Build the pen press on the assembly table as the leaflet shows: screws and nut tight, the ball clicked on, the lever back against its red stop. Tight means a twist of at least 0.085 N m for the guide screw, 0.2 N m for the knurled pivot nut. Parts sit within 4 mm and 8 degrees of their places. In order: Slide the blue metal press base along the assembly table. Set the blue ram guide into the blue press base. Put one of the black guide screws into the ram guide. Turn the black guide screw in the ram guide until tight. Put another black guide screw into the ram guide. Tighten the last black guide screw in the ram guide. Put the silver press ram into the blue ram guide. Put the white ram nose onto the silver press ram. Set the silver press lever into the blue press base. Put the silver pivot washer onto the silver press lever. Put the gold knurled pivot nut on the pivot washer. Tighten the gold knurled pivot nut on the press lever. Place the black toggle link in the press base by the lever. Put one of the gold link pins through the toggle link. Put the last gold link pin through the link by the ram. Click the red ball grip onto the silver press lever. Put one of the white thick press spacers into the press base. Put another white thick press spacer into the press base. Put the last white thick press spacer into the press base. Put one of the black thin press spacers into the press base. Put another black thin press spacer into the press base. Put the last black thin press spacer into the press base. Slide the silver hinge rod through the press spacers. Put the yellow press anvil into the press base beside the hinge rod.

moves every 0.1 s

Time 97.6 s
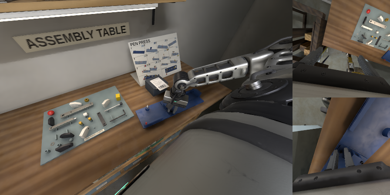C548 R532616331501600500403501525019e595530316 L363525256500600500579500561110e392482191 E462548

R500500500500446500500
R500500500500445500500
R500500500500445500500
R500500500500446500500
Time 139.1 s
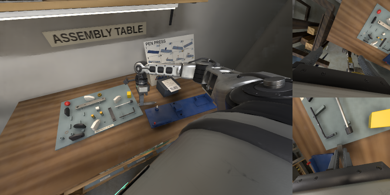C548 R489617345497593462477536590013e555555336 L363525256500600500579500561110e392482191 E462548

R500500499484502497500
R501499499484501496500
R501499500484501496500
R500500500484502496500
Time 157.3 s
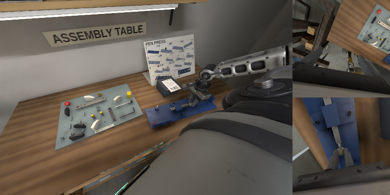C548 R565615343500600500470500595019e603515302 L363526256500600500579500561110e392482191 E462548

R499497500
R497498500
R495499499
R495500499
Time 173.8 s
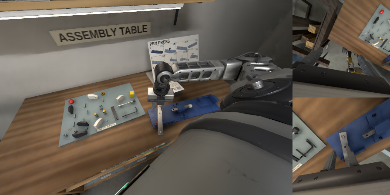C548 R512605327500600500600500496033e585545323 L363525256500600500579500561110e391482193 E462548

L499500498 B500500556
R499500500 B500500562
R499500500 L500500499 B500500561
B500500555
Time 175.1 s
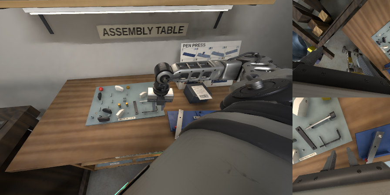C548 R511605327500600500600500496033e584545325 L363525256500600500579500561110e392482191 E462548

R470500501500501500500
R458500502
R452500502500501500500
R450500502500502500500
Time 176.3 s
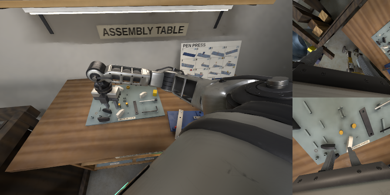C548 R449604330501600500599499490040e520562332 L363525256500600500579500561110e392482191 E462548

R448500503500501501500
R450500502
R454501502501501501500
R469508502501501501500
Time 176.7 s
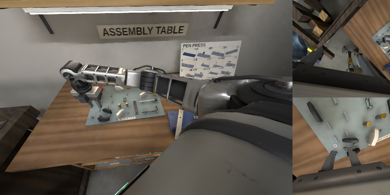C548 R427605331501600500599499488040e498557325 L363525256500600500579500561110e392482191 E462548

R484514502
R494511502
R499505501
hold
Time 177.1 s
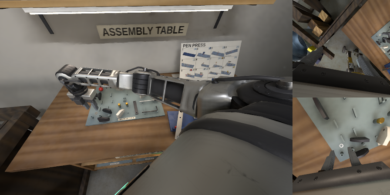C548 R423609331500600500599500488040e494556322 L363525256500600500579500561110e392482191 E462548

hold
R500509500
R500518500500501500500
R500522500
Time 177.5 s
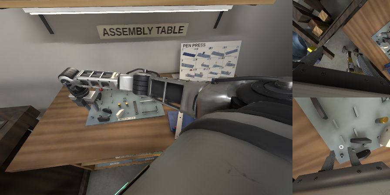C548 R423613331500600500599500487040e495558321 L363525256500600500579500561110e392482191 E462548

R500521500
R500516500
R500509500
R500505500
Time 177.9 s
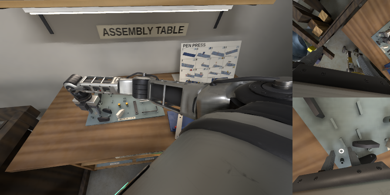C548 R423620331500600500599500487040e494560320 L363525256500600500579500561110e392482191 E462548

R500504500
hold
hold
hold
R500501500500500500497
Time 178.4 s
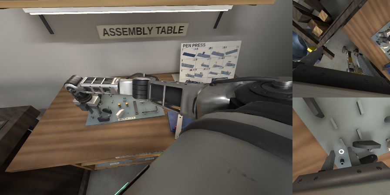C548 R423620331500600500599500487040e494560320 L363525256500600500579500561110e392482191 E462548

hold
R500501500500500500497
hold
R500501500500500500497
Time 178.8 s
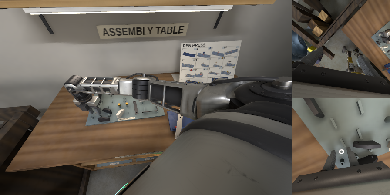C548 R423620331500600500599500487034e494560320 L363525256500600500579500561110e392482191 E462548

hold
R501501500500500500497
hold
R500501500500500500497
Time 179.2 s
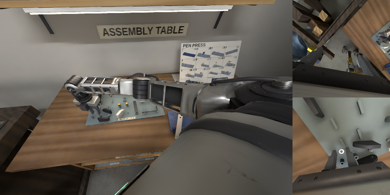C548 R423620331499600500599501487028e494561320 L363525256500600500579500561110e392482191 E462548

hold
R500501501500500500497
hold
R500501500500500500497
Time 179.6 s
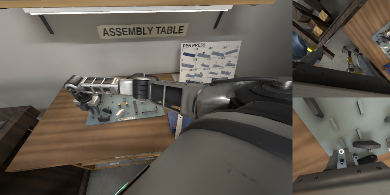C548 R423620331500600500599500487022e494561320 L363525256500600500579500561110e392482191 E462548

hold
R500501500500500500497
hold
R500501500500500500497
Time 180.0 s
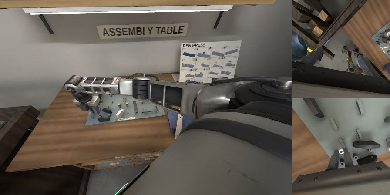C548 R423620331500600500599500487016e494561320 L363525256500600500579500561110e392482191 E462548

hold
R500501500500500500497
hold
R500496500
R500486500
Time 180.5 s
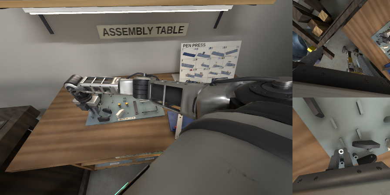C548 R423619331500600500599500487014e494560320 L363525256500600500579500561110e392482191 E462548

R501474501
R504465501
R515467500
R533480499
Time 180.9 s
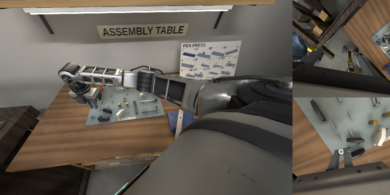C548 R426607331499600500599501487014e498557325 L363525256500600500579500561110e392482191 E462548

R546492499499499499500
R552498499499498499500
R552500499
R552501499499498499500
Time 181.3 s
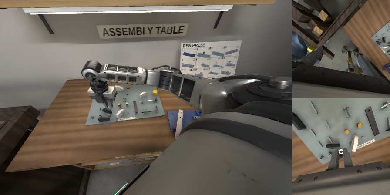C548 R450604331499600500599501490014e519561333 L363525256500600500579500561110e392482191 E462548

R552502499
R552502499500498500500
R552501499
R552501499499498499500
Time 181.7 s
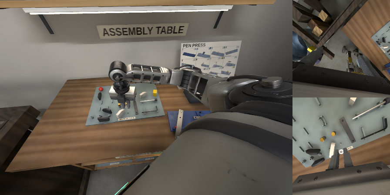C548 R473604330499600501600501492014e542562335 L363525256500600500579500561110e392482191 E462548

R552501499499498499500
R552501499
R552501499499499500500
R552501499500498499500
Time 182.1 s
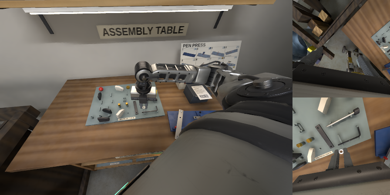C548 R496605330499600500600501495014e565556332 L363525256500600500579500561110e392482191 E462548

R551500499500498499500
R551500500500498500500
R551500499
R551500499499499500500
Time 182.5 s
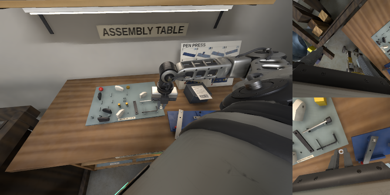C548 R519605329499600500600501497014e587540323 L363525256500600500579500561110e392482191 E462548

R551500500499498500500
R551500500
R547500499500499499500
R540500499
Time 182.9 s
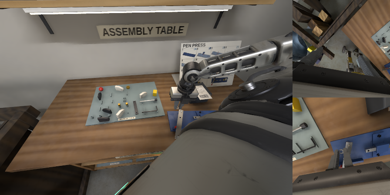C548 R540605328500600500600500499014e599516310 L363525256500600500579500561110e392482191 E462548

R527500500500499500500
R512500501
hold
R500500500
hold
R500501500
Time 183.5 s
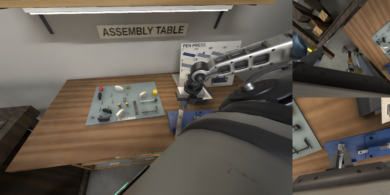C548 R545605328500600500600500500014e600509305 L363525256500600500579500561110e392482191 E462548

R500502500
R499506499
R499510499
R500511500
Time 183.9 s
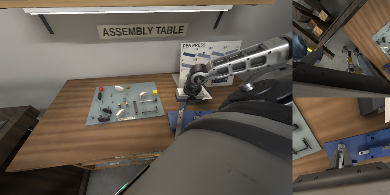C548 R545607328500600500600500500014e600511306 L363525256500600500579500561110e392482191 E462548

R500509500
R500507500
R501506500
R500506500
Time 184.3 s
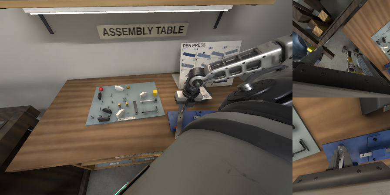C548 R545611328500600500600500500014e599513308 L363525256500600500579500561110e392482191 E462548

R500506500
R500505500
hold
hold
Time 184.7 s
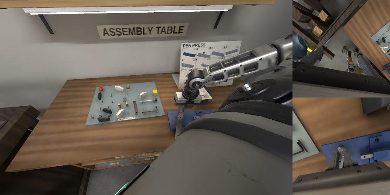C548 R545613328500600500600500500014e599514309 L363525256500600500579500561110e392482191 E462548

R500500500500500500510
R500500500500500500509
hold
hold
R500498500
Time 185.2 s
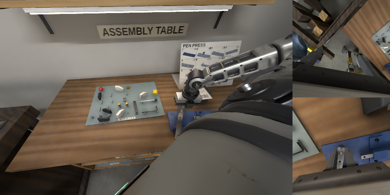C548 R545613328500600500600500500023e599514309 L363525256500600500579500561110e392482191 E462548

R500486501
R496476503501499500527
R481480513
R465490524500498500500
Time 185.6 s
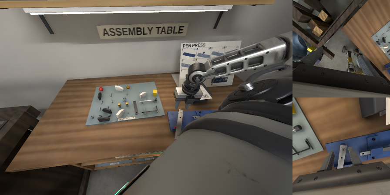C548 R541605331500600501600500501050e599513308 L363525256500600500579500561110e392482191 E462548

R457497530499498500500
R455500532499498499500
R454500532500498500500
R454500531501498500500
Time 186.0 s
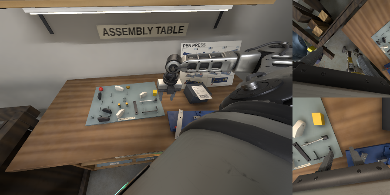C548 R522604345500600499600500504050e589538322 L363525256500600500579500561110e392482191 E462548

R455501531501498500500e456539525
R454501531500498500500
R454500532501498500500
R455500531501498500500
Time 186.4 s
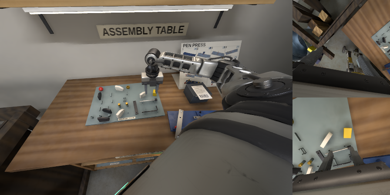C548 R502604359500600500600500507050e568553332 L363525256500600500579500561110e392482191 E462548

R455500531501498500500
R455501532501498500500
R455501532501498501500
R456501531501498501500
